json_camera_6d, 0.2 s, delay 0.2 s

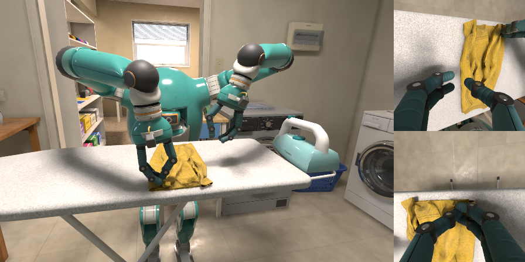R -89 109 533, 11 95 30, -97 17 -17, 0, tips 0 -4 145, 12 3 148, -12 1 146. L 62 12 645, -36 91 20, -92 -31 -24, 16, tips 0 17 145, 12 -16 146, -12 -16 147. Camera 1165, 2 -96 -28
{"right": {"position": [-0.089, 0.109, 0.533], "rotation": [0.216, 0.272, -0.938, -0.970, 0.171, -0.173], "gripper": 0.000, "thumb": [0.000, -0.004, 0.145], "index": [0.012, 0.003, 0.148], "middle": [-0.012, 0.001, 0.146]}, "left": {"position": [0.062, 0.012, 0.645], "rotation": [0.153, 0.270, -0.951, -0.920, -0.313, -0.237], "gripper": 0.016, "thumb": [0.000, 0.017, 0.145], "index": [0.012, -0.016, 0.146], "middle": [-0.012, -0.016, 0.147]}}

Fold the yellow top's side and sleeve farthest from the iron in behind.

{"right": {"position": [-0.089, 0.111, 0.535], "rotation": [0.198, 0.284, -0.938, -0.977, 0.134, -0.166], "gripper": 0.000, "thumb": [0.000, 0.018, 0.132], "index": [0.012, -0.017, 0.136], "middle": [-0.012, -0.014, 0.137]}, "left": {"position": [0.062, 0.012, 0.645], "rotation": [0.153, 0.270, -0.951, -0.919, -0.314, -0.237], "gripper": 0.016, "thumb": [0.000, 0.018, 0.145], "index": [0.012, -0.016, 0.146], "middle": [-0.012, -0.016, 0.147]}}
